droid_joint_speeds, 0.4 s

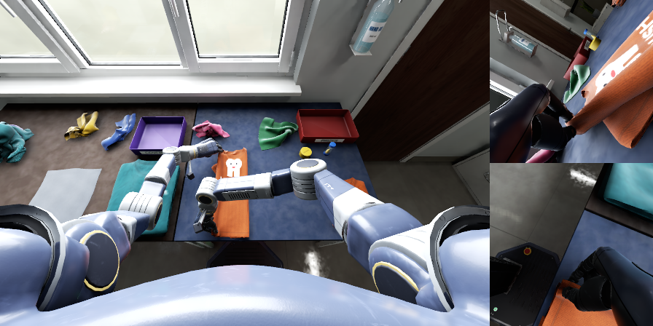R joints -15 46 -93 64 68 -63 1, 211 121 34, -34 -46 -82, -1 87 -49, 0, tips 16 44 124, 16 58 125, 7 45 63, -10 42 56, -22 42 51. L joints 23 35 -33 26 105 -59 -138, 589 129 34, 48 -36 -80, -16 87 -48, 0, tips 9 -45 122, 17 -53 126, 7 -45 63, -10 -43 56, -22 -42 51. Torso joints 692. Base. Head 0 60. Camera 100 2 776, 49 0 -87, 0 -100 0

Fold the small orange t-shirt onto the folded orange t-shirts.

[-0.06, 0.03, -0.01, -0.07, 0.06, 0.04, -0.01, 0.99, 0.000, 0.000, 0.000, 0.000, 0.000, 0.000, 0.000, 0.000, 0.000, 0.000, 0.000, 0.000, 0.000, 0.000, 0.000, 0.00, 0.02, 0.01, -0.07, 0.02, -0.03, -0.05, 1.00, 0.000, 0.000, 0.000, 0.000, 0.000, 0.000, 0.000, 0.000, 0.000, 0.000, 0.000, 0.000, 0.000, 0.000, 0.000, 0.000, 0.000, 0.000, 0.000, 0.00, 0.00]
